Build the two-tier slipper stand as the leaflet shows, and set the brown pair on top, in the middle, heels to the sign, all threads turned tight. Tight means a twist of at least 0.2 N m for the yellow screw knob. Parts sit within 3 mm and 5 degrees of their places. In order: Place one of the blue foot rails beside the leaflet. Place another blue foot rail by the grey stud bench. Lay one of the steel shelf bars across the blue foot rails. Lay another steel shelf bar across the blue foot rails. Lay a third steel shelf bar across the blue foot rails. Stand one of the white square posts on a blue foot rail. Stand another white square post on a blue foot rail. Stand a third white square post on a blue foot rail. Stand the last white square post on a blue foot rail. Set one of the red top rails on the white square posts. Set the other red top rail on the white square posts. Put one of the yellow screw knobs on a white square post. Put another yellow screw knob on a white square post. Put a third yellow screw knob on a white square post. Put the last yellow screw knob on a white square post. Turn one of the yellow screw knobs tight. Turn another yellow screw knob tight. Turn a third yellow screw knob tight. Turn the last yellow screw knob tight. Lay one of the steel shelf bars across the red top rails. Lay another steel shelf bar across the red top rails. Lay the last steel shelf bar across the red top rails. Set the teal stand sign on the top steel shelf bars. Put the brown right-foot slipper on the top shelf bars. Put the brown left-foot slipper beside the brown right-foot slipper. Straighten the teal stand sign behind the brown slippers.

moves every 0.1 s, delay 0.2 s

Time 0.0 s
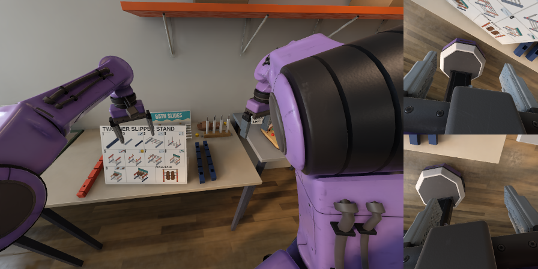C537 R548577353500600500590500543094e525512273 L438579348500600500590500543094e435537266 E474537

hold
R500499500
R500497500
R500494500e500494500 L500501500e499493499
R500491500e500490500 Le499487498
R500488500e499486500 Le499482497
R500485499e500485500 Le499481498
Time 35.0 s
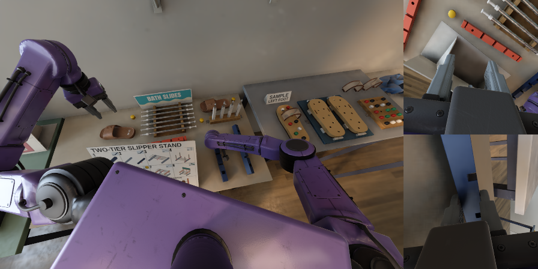C563 R554682326579560514559420511027e573604283 L406607328500600500584500555046e369584259 E517563

hold
R500500499500500500500
hold
hold
R500500500
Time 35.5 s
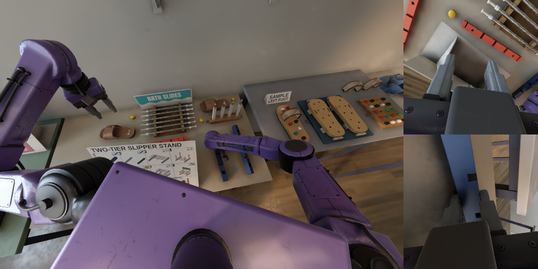C563 R554682326579560514559420510027e573604283 L406607328500600500584500555046e369584259 E517563

R500501500500500500510
R500501500500500500506
hold
hold
R496498500e500502499
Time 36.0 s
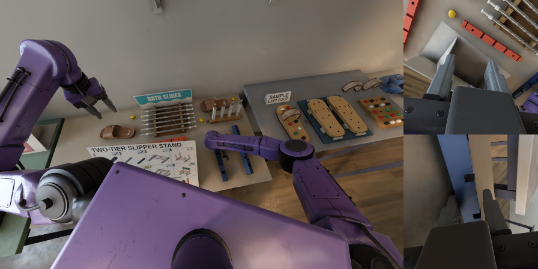C563 R554682326579559514558420510033e572604283 L406607328500600500584500555046e369584260 E517563

R488492499e497500501
R481487497499500504500
R480485496496501508500
R485487496493503513500
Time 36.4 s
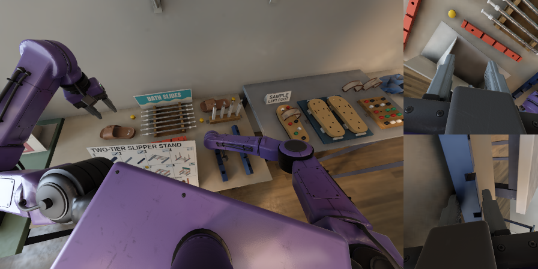C563 R552681325579560514559420511033e572604283 L406607328500600500584500555046e369584259 E517563

R492489497490504516500
R498490499489504518500e525494495
R502491499489503519500
R504492499489503520513
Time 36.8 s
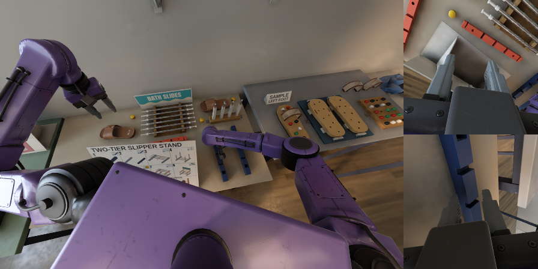C563 R547676324569572506570431515033e577601284 L406607328500600500584500555046e369584260 E517563

R505492500490504520500
R506492501490504520500
R507493500490504520500e525501487
R508495500491503520500
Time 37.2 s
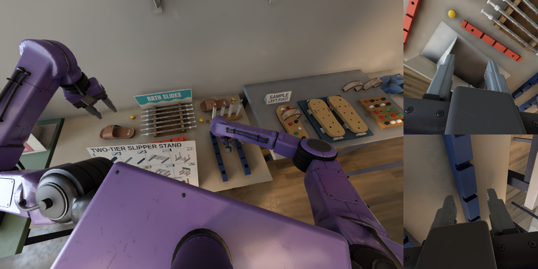C563 R549673324548587492587454519046e587599281 L406607328500600500584500555046e369584259 E517563

R509497499491503520500
R509499499491503520500
R508502498491504520500
R506508497492503518500e511510487
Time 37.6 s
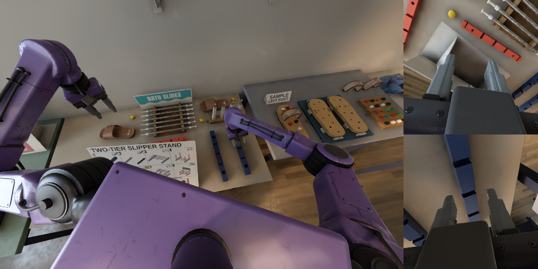C563 R551672324525595480596478520046e594600276 L406607328500600500584500555046e369584259 E517563

R503514495493503514500e506513487
R502516494495502510500
hold
R500505498
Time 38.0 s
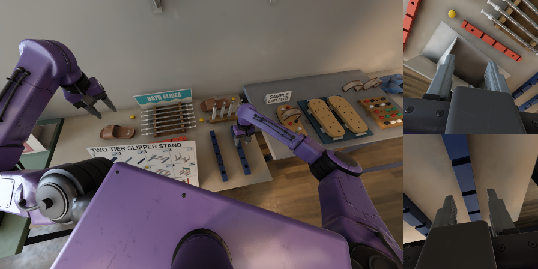C563 R553674323508596472598497518046e597604272 L406607328500600500584500555046e369584259 E517563

hold
hold
hold
R500509496
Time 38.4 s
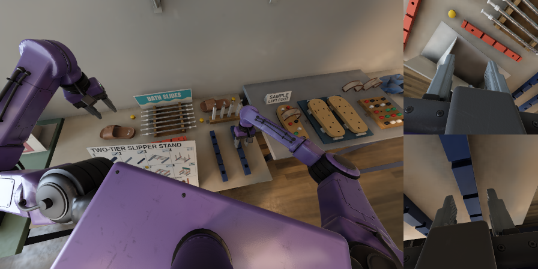C563 R553677322505595471599500517046e597604271 L406607328500600500584500555046e369584259 E517563

R500518493500499500500
R500524491
R500522493
R500515495
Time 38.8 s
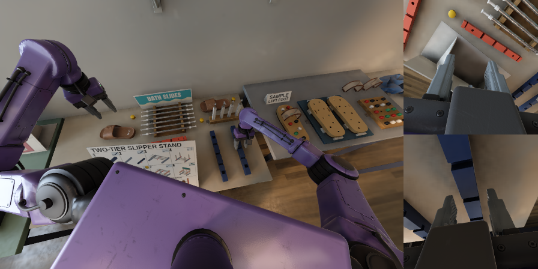C563 R553681320505595471598500518046e597606270 L406607328500600500584500555046e369584259 E517563

hold
hold
hold
R501500500500500500466
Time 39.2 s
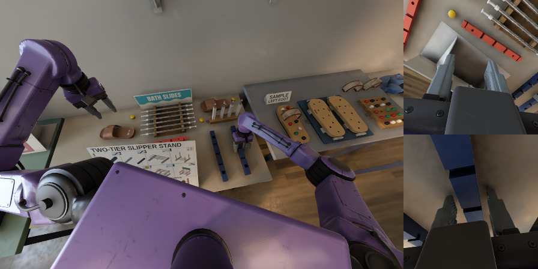C563 R553685319505595471598500518046e596608270 L406607328500600500584500555046e369584259 E517563

Re500503498
hold
R500500500
R500499500
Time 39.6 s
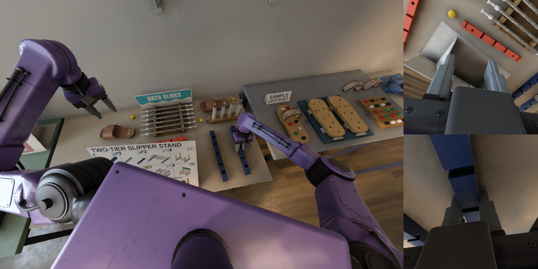C563 R553685319505595471598500518026e596608269 L406607328500600500584500555046e369584259 E517563

R499491499
R496481499
R484472498
R471469496500499500500e496490510
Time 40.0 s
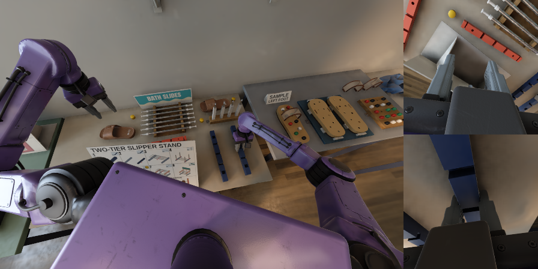C563 R553683319505595471598500518026e597607269 L406607328500600500584500555046e369584259 E517563

R456472494e486494514
R448478494500499500500e478497517
R442485493500499500500e471499519
R440490493e467500519
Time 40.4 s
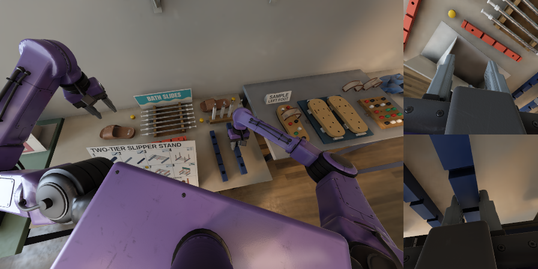C563 R540673317506596471598500519026e594604274 L406607328500600500584500555046e369584259 E517563

R440495492500499500500e463502518
R440499492500499500500e459503516
R441505492500498501500e456506512
R444510492e455509508
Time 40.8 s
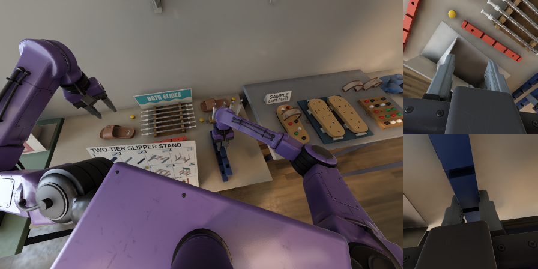C563 R520671315507595471598499520026e581605280 L406607328500600500584500555046e369584259 E517563

R455517494
R468521496
R483517498
R493509499
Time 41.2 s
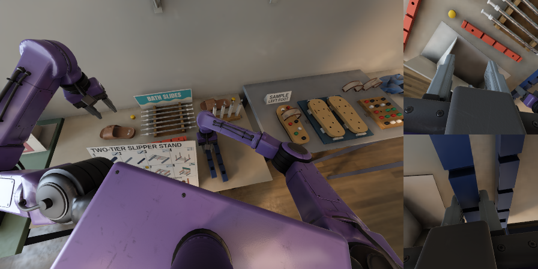C563 R503676313506595471598500521026e568608282 L406607328500600500584500555046e369584259 E517563

R499503500500500500500
R501500500
hold
hold
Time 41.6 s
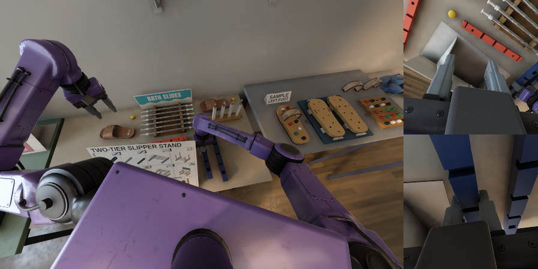C563 R501679312506595471598500521026e565609282 L406607328500600500584500555046e369584259 E517563

R500507500
R500515499
R500519499
R500516499e495509495
R500510500
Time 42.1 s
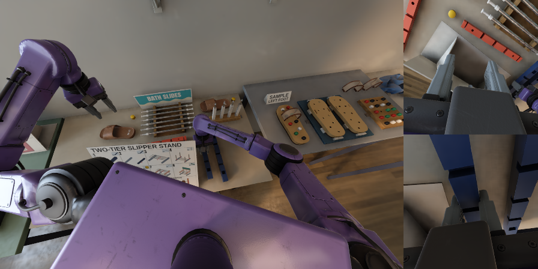C563 R501682312507595471598500521026e564610281 L406607328500600500584500555046e369584259 E517563

hold
hold
R501500500
hold
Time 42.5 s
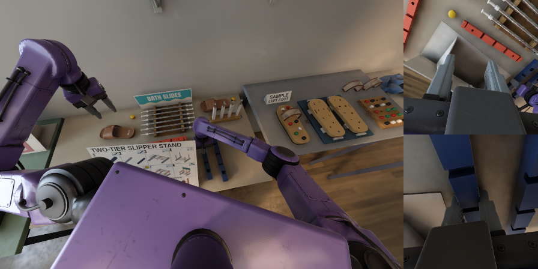C563 R501685312506595471598500521026e563611280 L406607328500600500584500555046e369584259 E517563

hold
R501501500500500500516
hold
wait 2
R499495501
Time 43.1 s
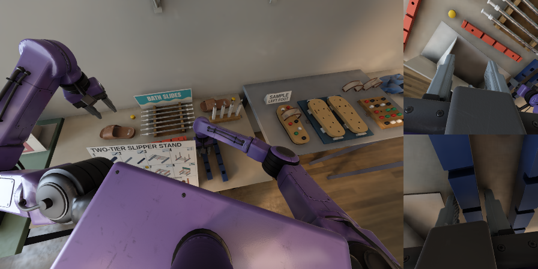C563 R501685312506595471598500521042e563611280 L406607328500600500584500555046e369584259 E517563

R499486504
R502476506502500500500
R508467507504500501500e520487505
R519466504508500502500e537489500
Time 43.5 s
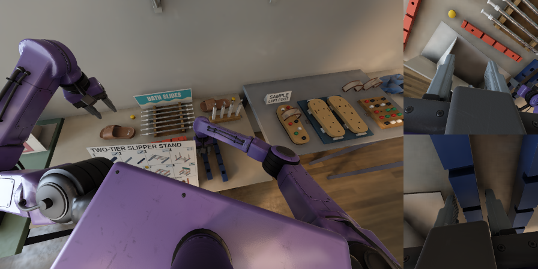C563 R501683313506595471598500521042e564609281 L406607328500600500584500555046e369584259 E517563

R532471498513500503500e554492491
R542482493517500503500e564496482
R546492490519501504500e565501472
R540504490516501504504e552505470
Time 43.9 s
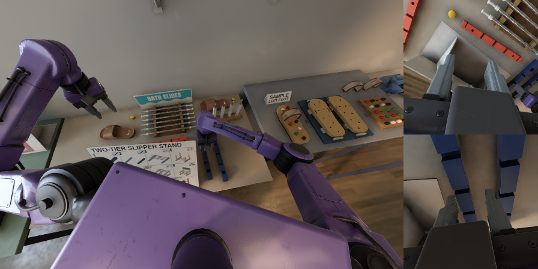C563 R508672314504598482598500521042e580607279 L406607328500600500584500555046e369584259 E517563

R527516493510500502500e531509475
R513520496505500501500
R504515498
hold
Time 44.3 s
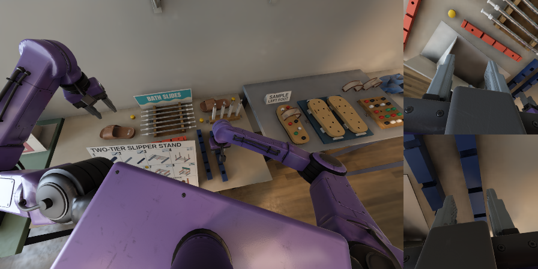C563 R520674311500600499598500521046e593609271 L406607328500600500584500555046e368584260 E517563

hold
hold
hold
hold
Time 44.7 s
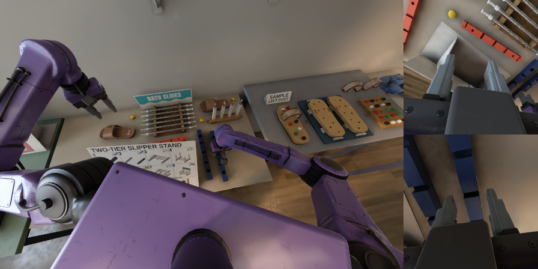C563 R521677311500600500598500521046e594610270 L406607328500600500584500555046e369584259 E517563

hold
R500511501
R500521500
R500527500e493512495
R500524500e494511495
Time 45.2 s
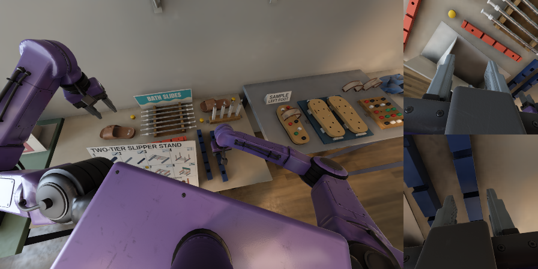C563 R521678311500600500598500521046e593610270 L406607328500600500584500555046e369584259 E517563

R500516500e496508496
hold
hold
hold
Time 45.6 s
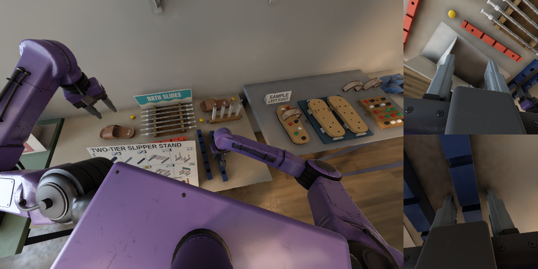C563 R521686311500600500598500521046e591613268 L406607328500600500584500555046e369584259 E517563

hold
R500500500500500500466
hold
hold
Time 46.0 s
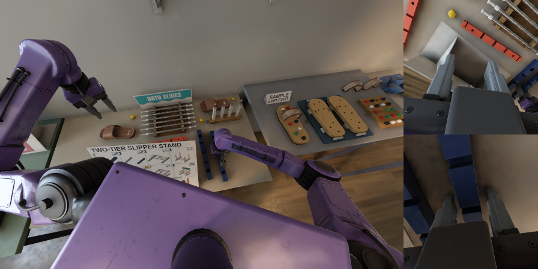C563 R521686311500600500598500521026e591613268 L406607328500600500584500555046e369584259 E517563

hold
R500495500
R500487500
R501475504
R502466511e505486508
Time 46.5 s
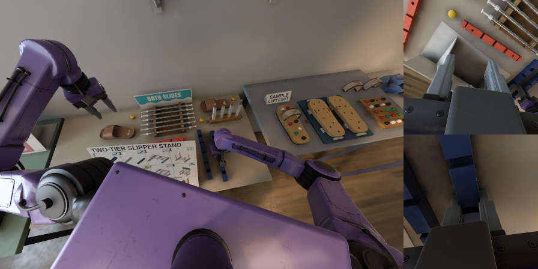C563 R521685311500600500598500521026e592613269 L406607328500600500584500555046e369584259 E517563

R504462517500499500500e504485509
R505465519
R504474516
R503485509
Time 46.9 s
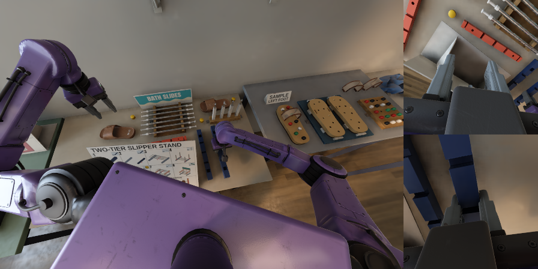C563 R522673316500600500598500521026e593608272 L406607328500600500584500555046e369584259 E517563

hold
hold
hold
hold
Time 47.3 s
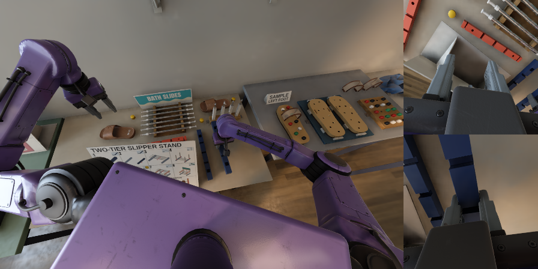C563 R523669318500600500598500522026e593606273 L406607328500600500584500555046e369584259 E517563

R514501503
R529502507e516499489
R545504510e524498483
R554506511e526498479
R559507512e527496478
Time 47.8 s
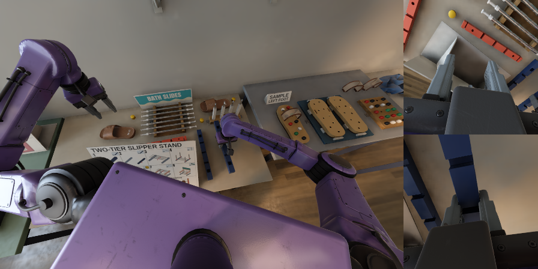C563 R531670320500600500598500522026e598605270 L406607328500600500584500555046e369584259 E517563

R560508513e525495479
R559510513e521496480
R559512513e518497482
R558514512e515498483
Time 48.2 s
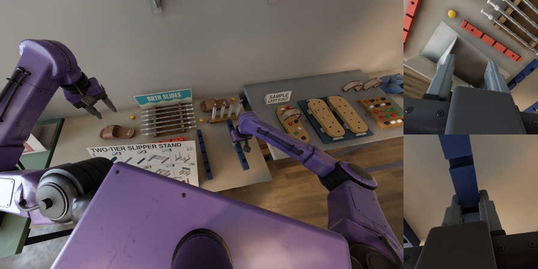C563 R553674325500600500598500522026e606604263 L406607328500600500584500555046e369584259 E517563

R555517511e511499486
R545520509e506502490
R533523507
R519522504
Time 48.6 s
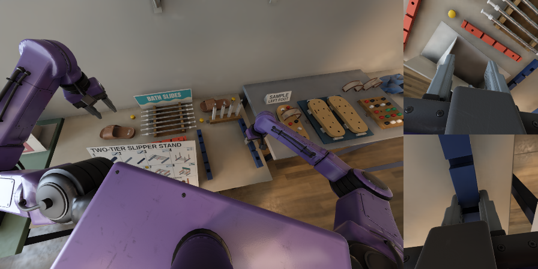C563 R571680328499600500598501522026e610604258 L406607328500600500584500555046e369584259 E517563

R508518502
R502512500
hold
hold
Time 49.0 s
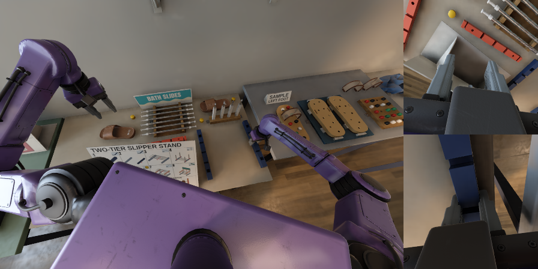C563 R574686329500600500598500522026e610605257 L406607328500600500584500555046e369584259 E517563

hold
hold
R500501500500500500516
hold
hold
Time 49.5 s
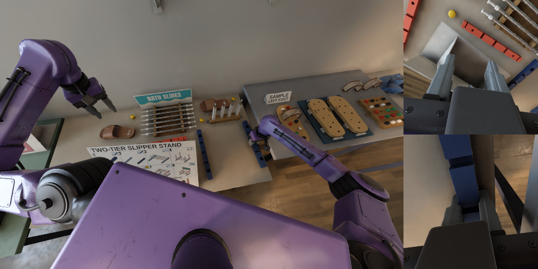C563 R574686329500600500598500522042e610605257 L406607328500600500584500555046e369584259 E517563

hold
R499494500 L502503503500504500478
R500484500 L506509508500511500500
R501469499e509489497 L509516513500518500500
R502455498e513484495 L510520516500522500500
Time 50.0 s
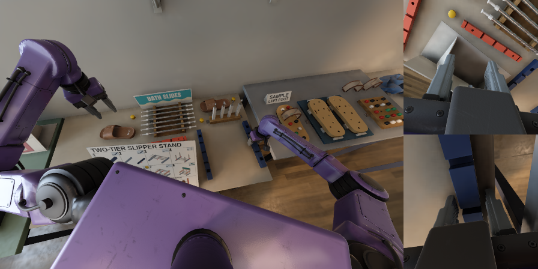C563 R574685329500600500598500522042e610605257 L407608328500600500585500553024e369584261 E517563

R504444495e517479492 L510523516501523500500
R507439490e519475490 L509524514501524500500
R511438484e521473485 L508525512501524500500
R515440479e522471480 L508525511500524500500
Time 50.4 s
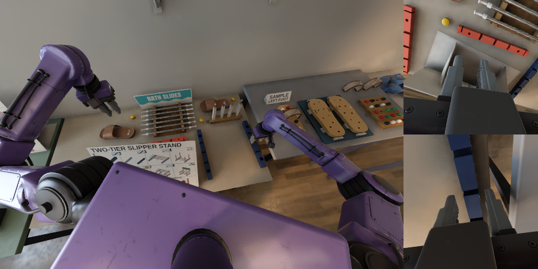C563 R575670328500600501598500522042e615598255 L410615333500600499595500530024e370587265 E517563

R519443474e523471474 L508526510500523500500
R523446470e522472469 L507527510501523500500
R526450465 L506527509501523500500
R528453462 L505527508501523500500
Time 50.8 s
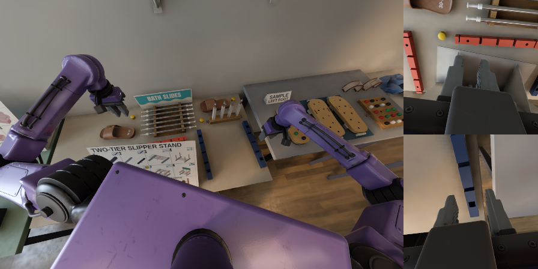C563 R580650321500600501598500521042e623589247 L412624337500600499600500502024e371590268 E517563

R530456459 L505528507500524500500e505515503
R531459457 L505528506500524500500
R532463456 L504528506500524500500
R533465454 L504528506501523500500e504509501
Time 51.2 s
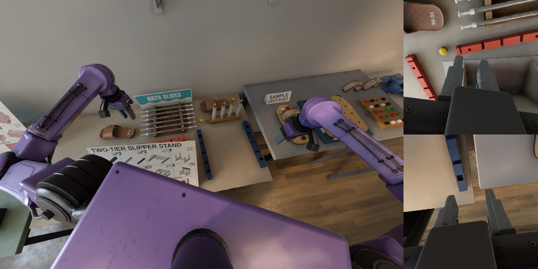C563 R590634308500600501598500522042e629579231 L414633340500600499597500474024e373595269 E517563

R535468453 L503529505501523499500e503506500
R536470451 L503529504500523499500e502505500
R537472451 L503529503500523500500e500501501
R537474450 L502529503500524500500e501501503
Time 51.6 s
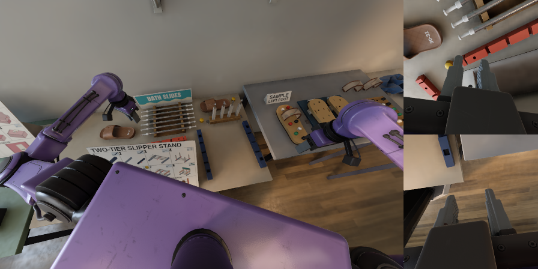C563 R601622293500600501598500522042e630571211 L415643342500600500586500448024e374597270 E517563

R537476450 L502529503501524500500e500499503
R538478449 L502529503501524500500e500497504
R537481449 L501529503501523500500
R536483451 L501529502500523500500
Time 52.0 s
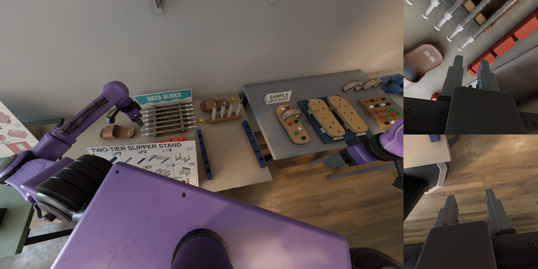C563 R614613276500600501598500522042e624565190 L416653343500600499568500427024e374596271 E517563

R529488461 L501529502500523499500
R517493477 L501530501500524500500e507516499
L501530501500524500500e508519497
R502500498 L501530501501523500500e508519497
